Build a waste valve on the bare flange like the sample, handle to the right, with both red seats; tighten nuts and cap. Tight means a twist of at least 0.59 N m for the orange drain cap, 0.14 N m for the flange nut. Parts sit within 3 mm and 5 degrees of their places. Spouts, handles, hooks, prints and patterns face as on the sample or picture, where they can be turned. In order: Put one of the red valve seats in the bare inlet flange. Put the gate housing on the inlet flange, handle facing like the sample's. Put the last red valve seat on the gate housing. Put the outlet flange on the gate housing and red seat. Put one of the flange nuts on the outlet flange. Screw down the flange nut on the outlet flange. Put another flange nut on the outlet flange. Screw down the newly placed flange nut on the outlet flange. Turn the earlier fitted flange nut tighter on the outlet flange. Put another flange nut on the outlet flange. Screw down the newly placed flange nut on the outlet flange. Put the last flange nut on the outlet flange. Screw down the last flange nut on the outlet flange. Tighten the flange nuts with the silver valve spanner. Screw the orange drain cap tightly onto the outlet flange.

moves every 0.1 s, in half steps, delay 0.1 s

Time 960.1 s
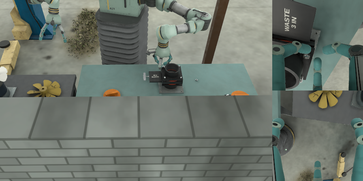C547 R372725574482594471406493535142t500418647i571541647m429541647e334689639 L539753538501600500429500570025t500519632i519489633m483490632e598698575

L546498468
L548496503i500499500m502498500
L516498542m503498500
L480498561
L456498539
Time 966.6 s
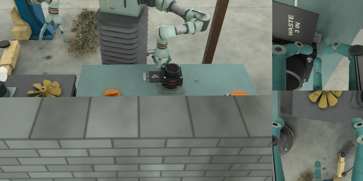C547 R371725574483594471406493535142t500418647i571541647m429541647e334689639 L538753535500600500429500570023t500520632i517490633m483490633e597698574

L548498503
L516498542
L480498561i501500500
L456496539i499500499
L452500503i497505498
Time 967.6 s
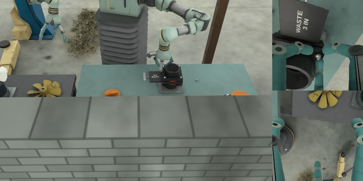C547 R371725574483594471406493535142t500418647i571541647m429541647e334689639 L541753532500600500429500570023t500519632i517491632m481492633e597698574

Lm502499499
Lm501500500
hold
hold
L501498503
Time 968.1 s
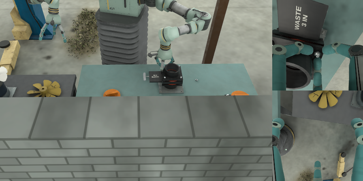C547 R371725574483594471406493535142t500418647i571541647m429541647e334689639 L542753533500600500429500570022t500519632i517491632m483490633e598697576

L509498503
L521498508
L515496523
L490496545
L464498544i499499500
L450500520
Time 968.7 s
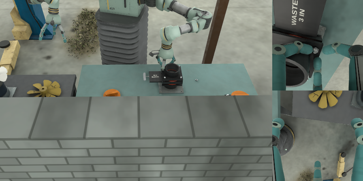C547 R371725574483594471406493535142t500418647i571541647m429541647e334689639 L544752536500600500429500570025t500519632i519488633m483490633e600697578

L465502485503500499500i494507498
L504498450i495505498
L534496453i498502499
L551498485i500499500
L535498521i501499500m502497499
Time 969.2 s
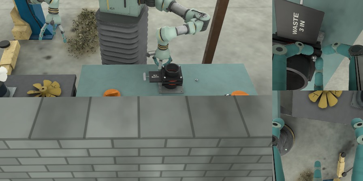C547 R371725574483594471406493535142t500418647i571541647m429541647e334689639 L540753533500600501429500570023t500520632i516491632m480494633e597698574

L498498557m501499499
L465498553m500499500
L449496522
L465500485i494506497
L504498450
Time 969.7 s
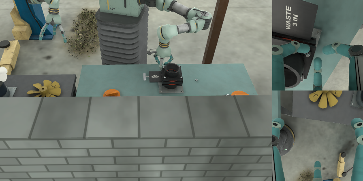C547 R372725574482594471406493535142t500418647i571541647m429541647e334689639 L540753538500600500429500570026t500519632i520488634m483490632e599697576

L535498451i499501500
L551498485
L534498523m502498500
L498498557m501499500
L467498554
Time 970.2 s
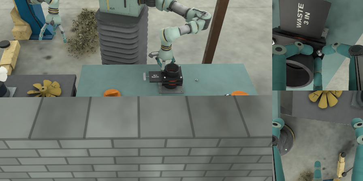C547 R371725574483594471406493535142t500418647i571541647m429541647e334689639 L544753533500600500429500570024t500519632i518491633m482491633e599697577

L451498522
L465500485i494506497
L502498449i495505497
L527498450i498501499
L530498481i500500501
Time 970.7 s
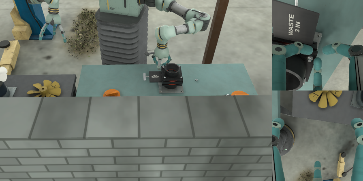C547 R371725574483594471406493535142t500418647i571541647m429541647e334689639 L538752535500600500429500570023t500520632i516491632m482491633e597698574

L523498502i501499501
Lm503494500
L505498508m501499500
hold
hold
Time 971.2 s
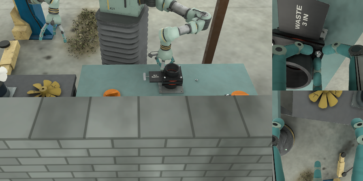C547 R372725574482594471406493535142t500418647i571541647m429541647e334689639 L543753533500600500429500570023t500519632i517490633m484490633e598697576

hold
hold
L501474503
L503450503498498499500
L514424503496482500500
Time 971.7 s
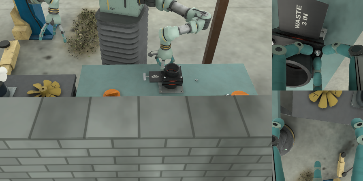C547 R372725574483594471406493535142t500418647i571541647m429541647e334689639 L543751533500600500429500570023t500519632i517490633m484490633e598697576

L529420502492464499500
L551438500487438500500
L568464500483420500500
L579486500482408502500
L582496498482404504500
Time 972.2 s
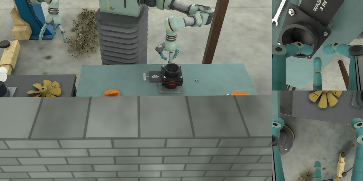C547 R371725574483594471406493535142t500418647i571541647m429541647e334689639 L551739533502600492408505539023t500519632i517490633m484490633e603692581

L582498496483402505500
L584500497487400506500
L584500497490400509500
L584506497494400511500
L582526496498400512500
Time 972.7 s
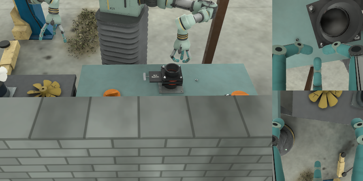C547 R372725574483594471406493535142t500418647i571541647m429541647e334689639 L569739532506599485405501468023t500519632i517490633m484490633e610690593

L582554496501402513500
L581586496506404513500
L578610497508408514500
L573618497510412512500
L569616498511418510500
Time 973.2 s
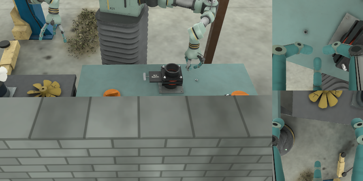C547 R372725574483594471406493535142t500418647i571541647m429541647e334689639 L586755531504600493448496414023t500519632i517490633m484490633e612690599

L556596497512432509500
L543572499508450507500
L525540501505470504500
hold
hold
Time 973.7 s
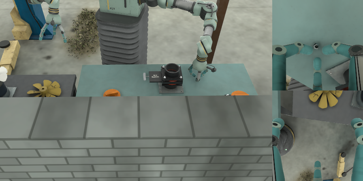C547 R372725574482594471406493535142t500418647i571541647m429541647e334689639 L596772530500600501487501401023t500519632i517490633m484490633e611694597

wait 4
L497496501
hold
hold
L497500501498510499500
L499506504498520499500
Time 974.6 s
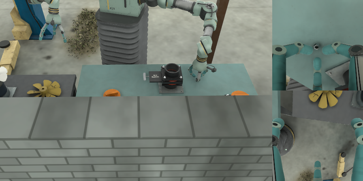C547 R372725574482594471406493535142t500418647i571541647m429541647e334689639 L596772530500600501488501401023t500519632i517490633m484490633e611694597

L500512504498532499500
L500518504499536502500
L500524504499528502500
L499530504500518500500
L499522504
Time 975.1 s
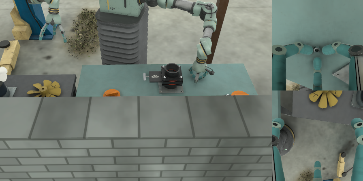C547 R372725574482594471406493535142t500418647i571541647m429541647e334689639 L596776531500600500468500405023t500519632i517490633m484490633e611695597

L499512504
hold
L499498502
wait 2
Lt500495500i496503500m504503500
hold
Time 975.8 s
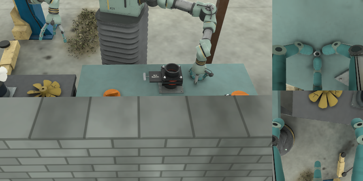C547 R372725574482594471406493535142t500418647i571541647m429541647e334689639 L596778531500600500466500406022t500519632i517490633m484490633e611696596

Lt500495500i496503500m504503500
Lt500496500i495502500m504503500
Lt500496500i495502500m504502500
Lt500498500i499500500m501500500
Lt500499499i498502498m503501498
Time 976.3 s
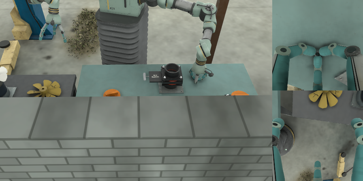C547 R372725574482594471406493535142t500418647i571541647m429541647e334689639 L596778531500600500466500406010t500512633i511493633m488494633e611696596

Lt500498498i495503496m505503496
Li495503496
Lt500498498m504502497
L499500502
hold
Li497502498
hold
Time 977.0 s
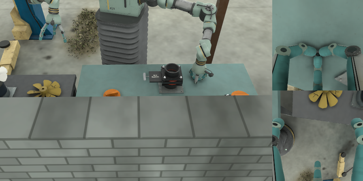C547 R372725574482594471406493535142t500418647i571541647m429541647e334689639 L596779531500600500466500406009t500512632i511494632m489494632e611696596

hold
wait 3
L495480502500496500500
L486460503500492500500
L470432506498484499500
L454416509500474500500
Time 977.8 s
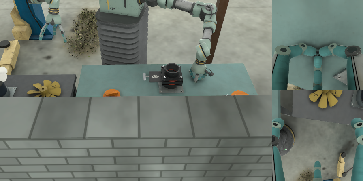C547 R372725574482594471406493535142t500418647i571541647m429541647e334689639 L596776531500600500467500405009t500512632i511494632m489494632e611695596

L441404510500468500500
L434400510500462500500
L429400508500458500500
L424406510500456500500
L417422510499452502500
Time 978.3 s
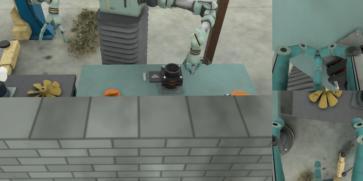C547 R372725574482594471406493535142t500418647i571541647m429541647e334689639 L584758532500600499490499401009t500512632i511494632m489494632e611692597

L415442511500450500500
L424470510500456500500
L442494508502466501500
L466504506
hold
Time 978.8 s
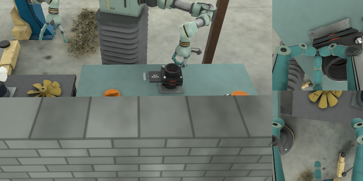C547 R371725574483594471406493535142t500418647i571541647m429541647e334689639 L568747533501600499522499403009t500512632i511494632m489494632e608693591

hold
hold
hold
L499498502500498500500
hold
L499500502
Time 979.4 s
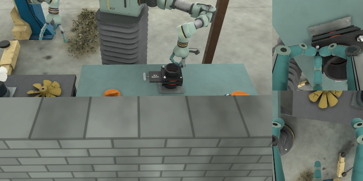C547 R372725574482594471406493535142t500418647i571541647m429541647e334689639 L566748533500600500526500403009t500512632i511494632m489494632e608694590

L499504502
L499510502
L499512502
L499512502
L499510502
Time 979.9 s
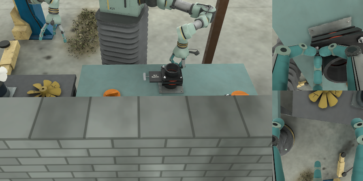C547 R372725574483594471406493535142t500418647i571541647m429541647e334689639 L566750533500600500527500404009t500512632i511494632m489494632e608694590

L499506502
hold
hold
hold
Lt500499499i497501498m502501499
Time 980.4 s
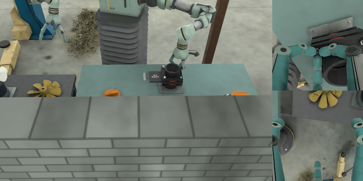C547 R372725574483594471406493535142t500418647i571541647m429541647e334689639 L566751533500600500527500404009t500512632i511494632m489494632e608695590

Lt500499500i499500500m501500500
Lt500501500i501500500m499499500
Lt500503500i502499500m498499500
Lt500504500i503498500m497498500
Lt500505500i504498500m496498500
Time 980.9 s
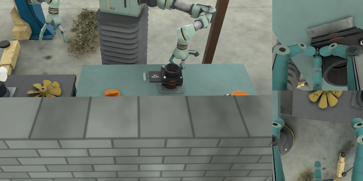C547 R372725574483594471406493535142t500418647i571541647m429541647e334689639 L566751533500600500527500404013t500514632i513493633m488493632e608695590

Li503498500m496498500
Lt500503501
Li501499500m498499500
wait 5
L501498503
hold
hold
hold
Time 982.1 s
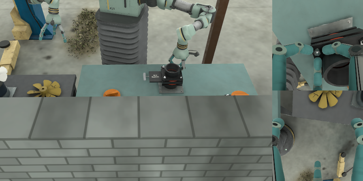C547 R372725574483594471406493535142t500418647i571541647m429541647e334689639 L566751533500600500527500404023t500519633i517491633m483491632e608695590

L503502491
L510506485
L532506501
L547502528
L531498550
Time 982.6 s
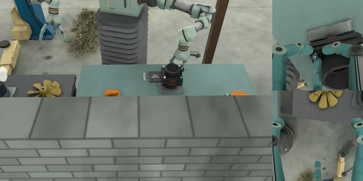C547 R371725574483594471406493535142t500418647i571541647m429541647e334689639 L569753532500600500527500404024t500519633i517491633m481491633e608695590

L498498551m506500499
L461498520m507501498
L441498480m502500499
L464498454
L496498454m499500500
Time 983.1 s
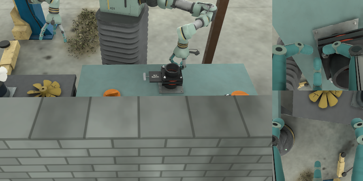C547 R372724574482594471406493534142t500418647i571541647m429541647e334689639 L566753536500600500527500404023t500521633i517491633m484490632e609694593

L538498489
L559496526
L537496550
L500496551
L460498517m504502499
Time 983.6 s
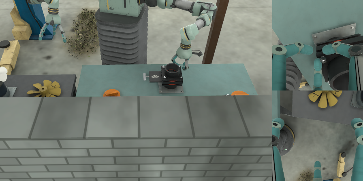C547 R371725574483594471406493535142t500418647i571541647m429541647e334689639 L571752536500600500527500404025t500520633i517491633m481489633e610693594

L442498478
L464498454m501500500
L497498456
L538496489
L559496526
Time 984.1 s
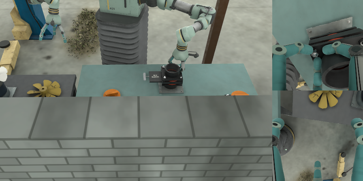C547 R372725574483594471406493534142t500418647i571541647m429541647e334689639 L566753531500600500527500404023t500520633i517490633m483490633e607696589

L537496550
L500498551
L460500517
L440498478
L462498454
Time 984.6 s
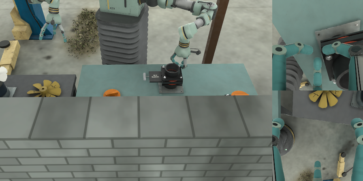C547 R372724575482594471406493535142t500418647i571541647m429541647e334689639 L568753538500600500527500404023t500520633i517490633m483490633e611693595

L495496456
L538496489
L559494526
L537496550
L501498549m504501498
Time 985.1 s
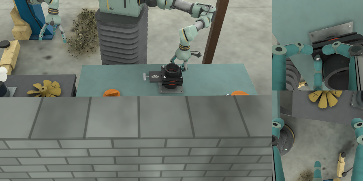C547 R371725574483594471406493535142t500418647i571541647m429541647e334689639 L570752534500600500527500404026t500520633i517490633m478489635e609694592

L461500518m505502498
L442500478m501501499
L464498454
L497496456
L538496489
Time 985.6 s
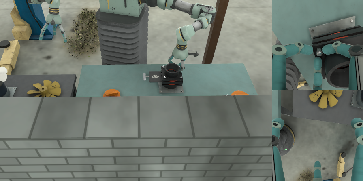C547 R372725574482594471406493534142t500418647i571541647m429541647e334689639 L565753533500600500527500404023t500520633i517490633m483491632e608696590

L559496526
L537496550
L500498551
L461498518m506501498
L440500482m502500500e474522450
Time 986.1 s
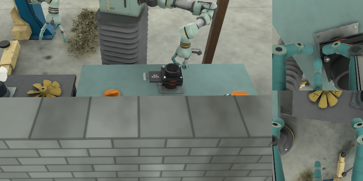C547 R372724575482594471406493535142t500418647i571541647m429541647e334689639 L570752538500600500527500404024t500520633i517490633m482490633e611692596

L459498466
L486498474
L505496491
hold
hold
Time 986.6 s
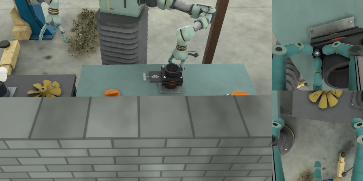C547 R371725574483594471406493535142t500418647i571541647m429541647e334689639 L565753533500600500527500404023t500520633i517490633m483490633e608695590

hold
L502498501
hold
L501498492
L503498480
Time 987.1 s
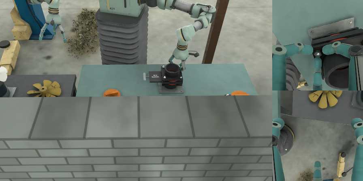C547 R372725574482594471406493535142t500418647i571541647m429541647e334689639 L566753533500600500527500404023t500520633i517490633m483490633e608695590

L520498486
L545496512
L543496539
L516498555
L480500537m508501497
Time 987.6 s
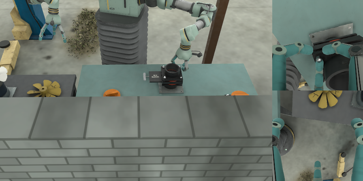C547 R371725574483594471406493535142t500418647i571541647m429541647e334689639 L570752534500600500526500404028t500520633i517490633m474493635e609693593

L451500505m512495497
L452498469m504499499
L482498451m501499500
L518498468m499500500
L553496507
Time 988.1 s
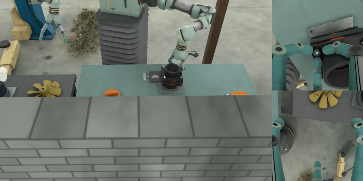C547 R372725574482594471406493534142t500418647i571541647m429541647e334689639 L565753532500600500527500404023t500520633i517490633m484490632e607695589

L552496538
L520496554
L482500538m508501498
L449500500m507502498
L450500467m502500500
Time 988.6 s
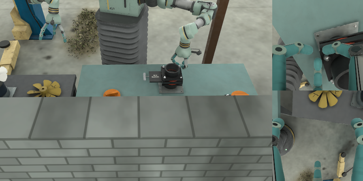C547 R372724575482594471406493535142t500418647i571541647m429541647e334689639 L569752538500600500527500404023t500520633i517490633m482490633e611692595

L482498451
L520496469
L553496507
L552496538
L521498553m501503499
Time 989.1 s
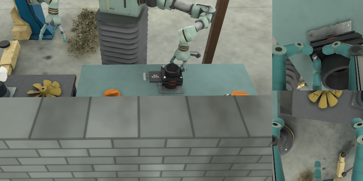C547 R371725574483594471406493535142t500418647i571541647m429541647e334689639 L569753532500600500526500404026t500520633i517490633m479488634e608695590

L482500536m506502498
L448500498m504502498
L449498466m501500499
L482496451
L521496472
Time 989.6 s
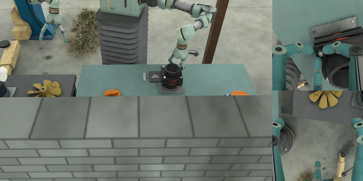C547 R372725574482594471406493534142t500418647i571541647m429541647e334689639 L565753534500600500527500404023t500520633i517490633m483491632e608695591

L554496509
L552496538
L521496553m502503500
L484500537m509502498
L449500498m506502498
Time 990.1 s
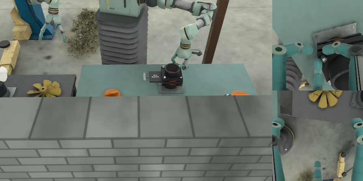C547 R371725574483594471406493535142t500418647i571541647m429541647e334689639 L571752537500600500527500404025t500520633i517490633m481490634e610693594

L451498465m502500499
L482498451m500499500
L519498471
L554496509m499500500
L552496538
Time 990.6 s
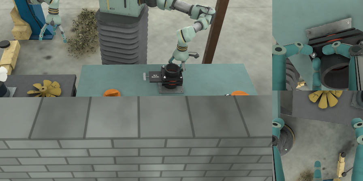C547 R371725574483594471406493534142t500418647i571541647m429541647e334689639 L566753531500600500526500404025t500520633i517490633m483487633e607696589

L523498553m501503499
L484500537m508502497
L449500498m507502498
L448498472m502500500
L477498470
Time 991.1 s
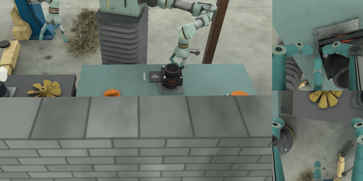C547 R372724574482594471406493535142t500418647i571541647m429541647e334689639 L567753536500600500527500404023t500520633i517490633m484491632e610694594

L498498482m499499500
hold
hold
L505496504
hold
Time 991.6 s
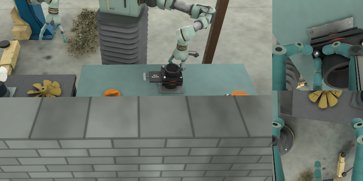C547 R371725574483594471406493535142t500418647i571541647m429541647e334689639 L566753533500600500527500404023t500520633i517490633m483490632e608696590

hold
hold
hold
L501496492
L509496486
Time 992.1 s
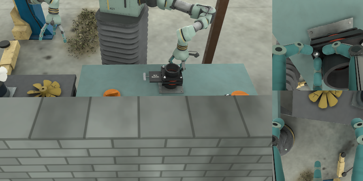C547 R371725574483594471406493535142t500418647i571541647m429541647e334689639 L566753533500600500527500404023t500520633i517490633m483490632e608696590

L531496503
L547498528m500501500
L531498548
L498500551
L463500518m509502497
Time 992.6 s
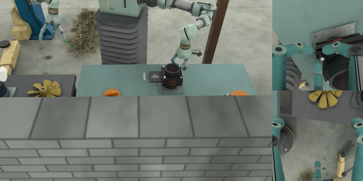C547 R371725574483594471406493535142t500418647i571541647m429541647e334689639 L571752536500600500527500404026t500520633i517490633m479489634e610693594

L443498481m503501499
L465498455500502500500
L493498455
L536496488m499500500
L557494525
